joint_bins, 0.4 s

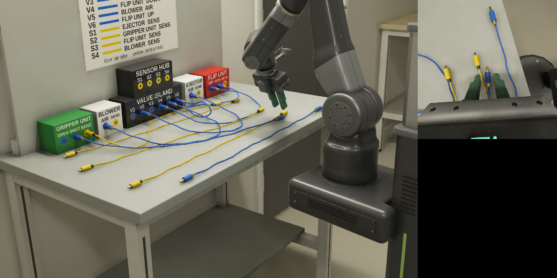R joints -3 25 115 -34 47 120, 417 -129 55, -2 -41 -91, -100 5 0, 26. Torso joints 406. Base. Camera -733 1213 589, 70 -63 -35, -68 -73 -4

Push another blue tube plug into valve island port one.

128 130 129 126 126 130 52 128 128 128 128
